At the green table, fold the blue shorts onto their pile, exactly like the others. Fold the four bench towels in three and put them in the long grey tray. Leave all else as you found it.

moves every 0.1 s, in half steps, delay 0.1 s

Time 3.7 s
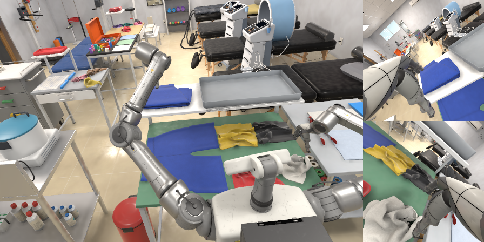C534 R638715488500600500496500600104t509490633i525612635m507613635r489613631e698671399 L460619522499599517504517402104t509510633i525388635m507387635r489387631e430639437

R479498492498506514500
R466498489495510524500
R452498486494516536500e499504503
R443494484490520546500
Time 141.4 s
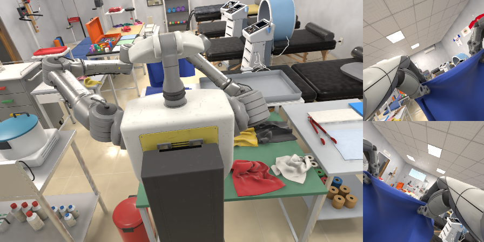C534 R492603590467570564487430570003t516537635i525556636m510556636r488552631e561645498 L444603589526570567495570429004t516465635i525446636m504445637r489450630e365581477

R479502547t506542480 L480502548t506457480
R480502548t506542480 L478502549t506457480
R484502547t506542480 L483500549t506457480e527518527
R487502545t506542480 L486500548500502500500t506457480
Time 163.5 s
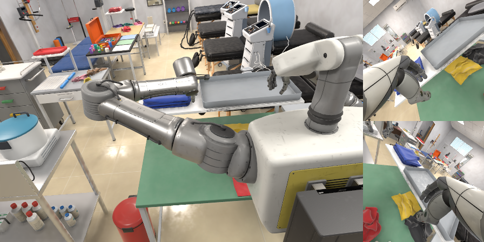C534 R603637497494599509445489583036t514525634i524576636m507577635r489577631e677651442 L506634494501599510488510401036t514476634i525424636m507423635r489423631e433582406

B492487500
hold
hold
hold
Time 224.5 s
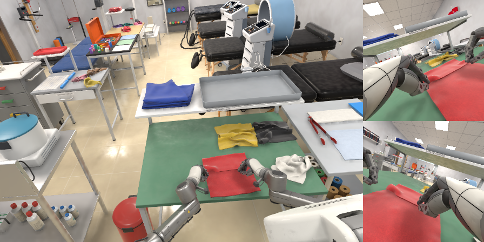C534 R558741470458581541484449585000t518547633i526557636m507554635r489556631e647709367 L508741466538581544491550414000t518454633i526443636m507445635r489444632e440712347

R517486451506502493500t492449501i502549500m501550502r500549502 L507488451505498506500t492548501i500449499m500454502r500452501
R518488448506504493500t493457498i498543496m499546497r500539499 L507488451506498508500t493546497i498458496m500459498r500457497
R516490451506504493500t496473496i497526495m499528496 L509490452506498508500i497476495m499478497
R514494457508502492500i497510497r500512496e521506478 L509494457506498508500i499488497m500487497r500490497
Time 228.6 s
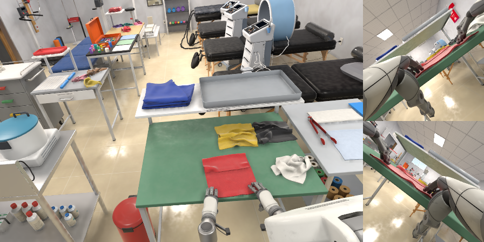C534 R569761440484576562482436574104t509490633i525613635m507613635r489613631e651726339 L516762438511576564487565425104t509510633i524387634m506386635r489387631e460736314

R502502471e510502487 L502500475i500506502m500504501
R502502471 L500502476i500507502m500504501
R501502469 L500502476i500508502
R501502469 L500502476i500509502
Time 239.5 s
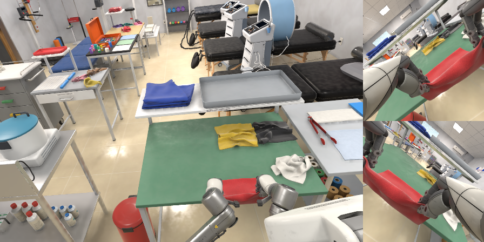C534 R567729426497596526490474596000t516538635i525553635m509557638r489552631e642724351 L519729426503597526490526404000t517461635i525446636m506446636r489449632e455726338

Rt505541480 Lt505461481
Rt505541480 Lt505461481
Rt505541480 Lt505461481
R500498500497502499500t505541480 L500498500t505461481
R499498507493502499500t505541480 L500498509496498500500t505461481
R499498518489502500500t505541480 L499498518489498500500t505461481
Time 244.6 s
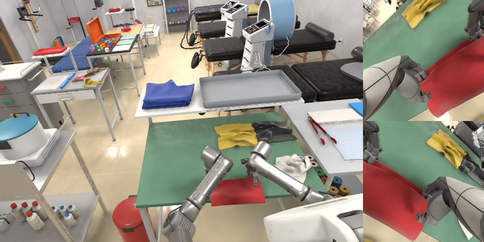C534 R568743455500594465500535594040t514522634i525578635m506579635r489579631e621705379 L518743455500594465500465406040t514477634i525421635m506421635r489420631e475705373

R499488518511500500500 L500488520509500500500
R501484513511500500500 L499484513511500500500
R501482506511500500500 L499482507513500499500
R500480500513498501500 L499478498515502500500
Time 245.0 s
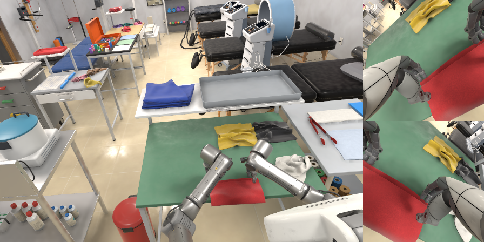C534 R568740459500596472500528596040t514522634i525578635m506579635r489579631e621705379 L518740459500596472500472404040t514477634i525421635m506421635r489420631e475704373

R499476494518498501500 L501476493520504500500
R499474487521496502500 L501474488520504500500e476512485
R500470485520496500500e526508489 L502470486520502500500e476510485
R500474485515498500500 L502474484515502500500
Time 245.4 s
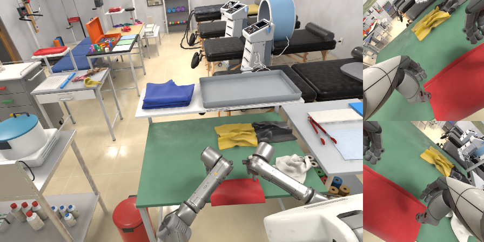C534 R568735457500599486497514599040t514522634i525578635m506579635r489579631e626707376 L519735458499599486498486401040t514477634i525421635m506421635r489420631e470707370

R499480487512498501500 L501480487511502500500
R500490491 L500490491
L500496496
R500498500500500500500
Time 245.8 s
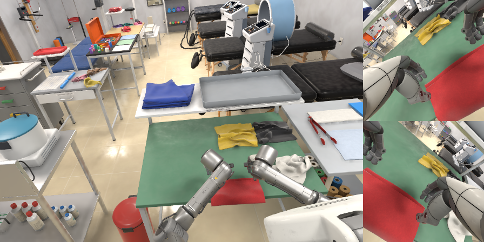C534 R568732456500600491496509600040t514522634i525578635m506579635r489579631e628708375 L519732456500600491497491400040t514477634i525421635m506421635r489420631e468708368

R499498498
R500498496502500499500t500498500i500502500m501502500r500502500 L500498496502500499500t500501500i500499500m500498500r500499500
R501496487506500499500t499495500i500506500m501505500r500506500 L501496487508502499500t499505499i500495500m500495500r500495500
R499494474513498501500t499492500i500509500m500508500r500509500 L502494475515502500500t499508499i500492500m500492500r500492500
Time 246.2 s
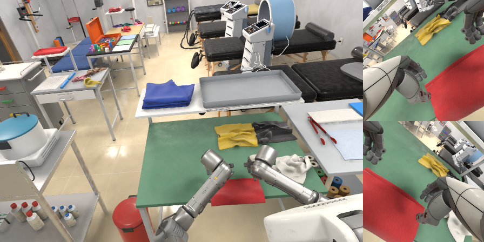C534 R568732455500600493497507600045t514520634i525581635m507581635r489581631e629709374 L519732455500600493496493400044t514479634i525419635m506419635r489419631e467710366

R499492459522496501500t498490500i500510500m500510500r500510500 L504492459522504499500t498510500i500490500m500490500r500490500
R501492449528496503500t498490500i500509500m500510500r500509500 L505492447528504499500t498510500i500490500m500490500r500490500
R502494446529496502500t499494500r500506500 L506494445530504498500
R502498446531496501500 L505496447530504498500
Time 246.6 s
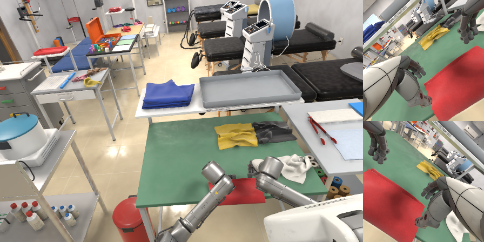C534 R568731447499599512494488599068t512509634i525593635m507593635r489593631e635717365 L520730447501599512494512401068t512491634i525407635m507407635r489407631e462718355

R501500449531496501500t500499500 L504500450530506498500
R500502452531494501500 L502502451531506497500
R501502453530494504500e533526441 L503504453531506497500
R501504453530494504500e532524440 L504506455531506497500
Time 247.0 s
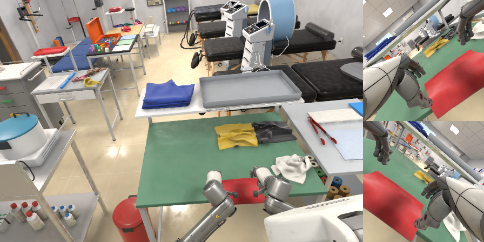C534 R568731437496594535491465593069t512508634i525593635m507594635r489594631e642724352 L520730438504594534490535407069t512492634i525406635m507406635r489406631e457726340

R503512457530494504500e529526432 L503512457531506497500
R502520460531494506500e527528427 L503518457531506495500
R502528460531494506500e524526421 L502526460531506495500
R503534462531492506500e521524419 L501534462532508494500
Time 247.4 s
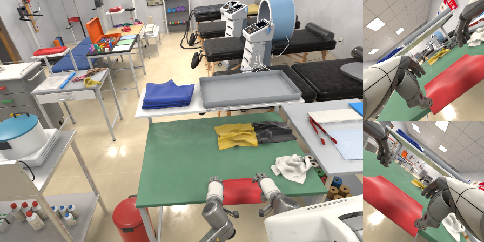C534 R568734430492583554489445583070t512508634i525593635m507594635r489594631e647729337 L521733430508584554488555417069t512492634i525406635m507406635r489406631e455732322

R503540463533492505500e516522418 L501540462532508494500
R502544466531492506500e511518423 L502544464531508495500
R501540473524494505500 L501538473526506495500
R500532480517494503500 L502534479518504496500e550520432
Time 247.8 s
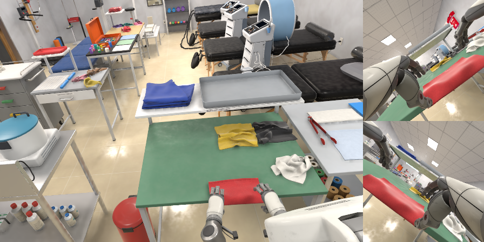C534 R568741423486570570487429569070t512508634i525593635m507594635r489594631e650733321 L521740424514570570486572432070t512492634i525406635m507406635r489406631e462739301

R500518489510496502500 L501522488508504499500e530510465
R500508496 Le512504488
L499500498
hold
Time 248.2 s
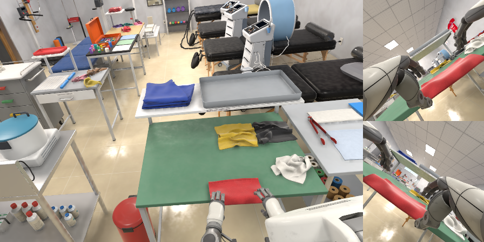C534 R568744422484567573486426565070t512508634i525593635m507594635r489594631e650733318 L522743422516567572486574434070t512492634i525406635m507406635r489406631e466740296

Le495498504
Le464488523
Le433476545
Le415464560
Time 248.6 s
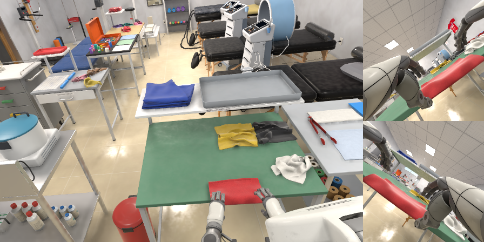C534 R568744422484567573486426565070t512508634i525593635m507594635r489594631e650733318 L522743422516567572486574434070t512492634i525406635m507406635r489406631e458738300

L500498500e415456569
Le420448575
L501498497500500500500e428444578
L499498498e441446574
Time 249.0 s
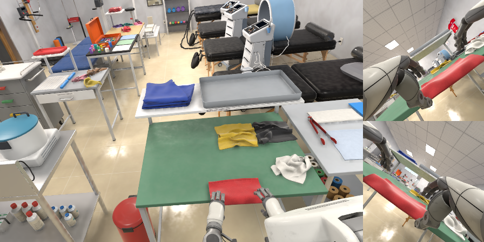C534 R568744422484567573486426565070t512508634i525593635m507594635r489594631e650733318 L522743422516567573486575435070t512492634i525406635m507406635r489406631e442727315

Le467466548
hold
L501498497
hold
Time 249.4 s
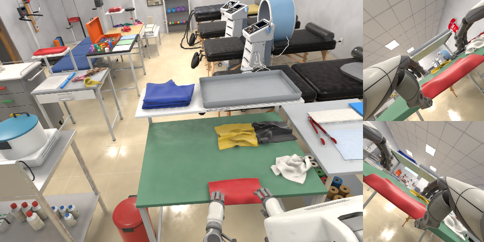C534 R568744422484567573486426565070t512508634i525593635m507594635r489594631e650734318 L521743422516567573486574435070t512492634i525406635m507406635r489406631e438723321

hold
Re506494513
R499498498e524478540
Re538464562
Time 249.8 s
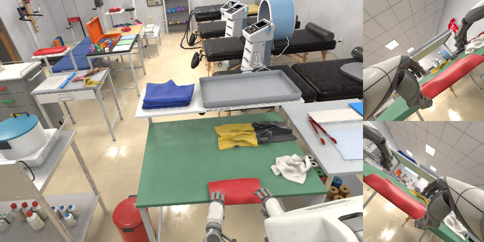C534 R567743422484567573486425565070t512508634i525593635m507594635r489594631e652732321 L521743422516567573486574435070t512492634i525406635m507406635r489406631e438723321

Re540458570
Re533458569
R502498499e519470546
Re506488519
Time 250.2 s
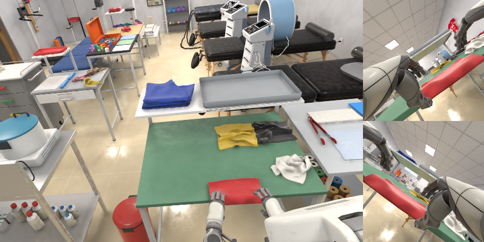C534 R568744422484566573487425565070t512508634i525593635m507594635r489594631e659724334 L522743422516567573486574434070t512492634i525406635m507406635r489406631e438723321

hold
hold
hold
R496510502504500500500 L503510501504500498500
R493522503509498500500 L504522505508502499500
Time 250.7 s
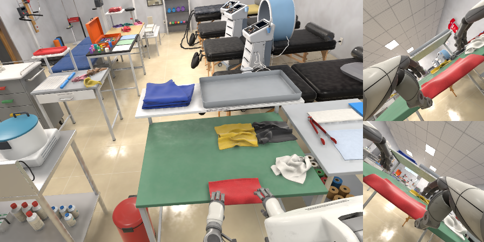C534 R568744422484567573486425565070t512508634i525593635m507594635r489594631e659724334 L522743422516567573486575435070t512492634i525406635m507406635r489406631e438724320

R489532509512496503500 L505532511512504497500
R488536516515496504500 L506536517515504495500
R490532522512496503500 L503532523512504497500
R497522528507496501500 L501522528508504499500
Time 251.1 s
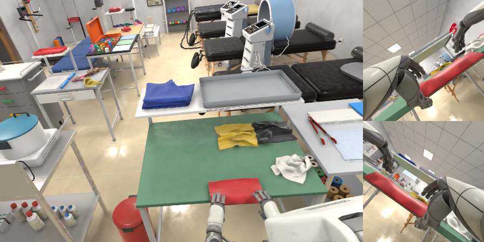C534 R565751426482559579487419557070t512508634i525593635m507594635r489594631e655726335 L523750426519559578487581442070t512492634i525406635m507406635r489406631e441725322

R498512536 L498512536
R499508542e487490534 L498508540
R499502538 L497504538
R500500529 L498500529
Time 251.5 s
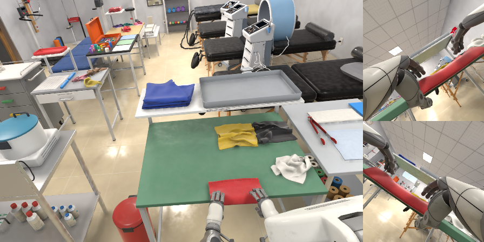C534 R565753434480557580486418555070t512508634i525593635m507594635r489594631e653724341 L523753434520557580486582444070t512492634i525406635m507406635r489406631e443724328

R500498515 L500498515
hold
hold
hold
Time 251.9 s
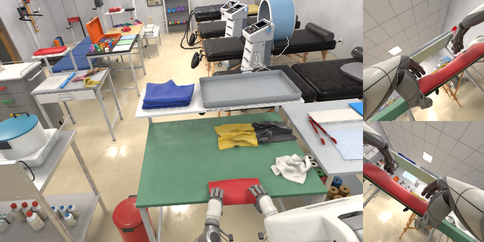C534 R565754437480557579486418556070t512508634i525593635m507594635r489594631e652724343 L523753437520557579486582444070t512492634i525406635m507406635r489406631e444724330

R499502498 L499502498
R500506500 L500506500
R500512500 L500510500
R500516500 L500514500
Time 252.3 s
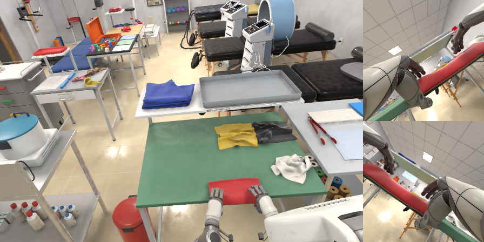C534 R565755437480557579486418556070t512508634i525593635m507594635r489594631e652724343 L523754437520557579486582444070t512492634i525406635m507406635r489406631e444724330

R500516500 L499518503
R499516503 L499516503
R501514502 L500512500
R500508500 L500508500
